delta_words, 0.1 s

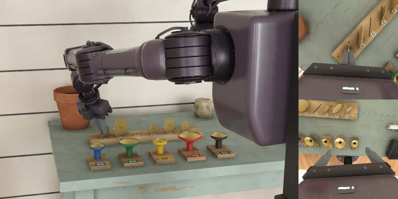R 171 310 1539, 0 100 0, 92 0 38, 110. L -156 498 1604, 26 90 34, 79 0 -61, 0. Camera 544, 0 24 97, 100 0 0

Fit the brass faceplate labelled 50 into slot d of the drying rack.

R right 0 tipaway 0 L up 16 tipaway 0
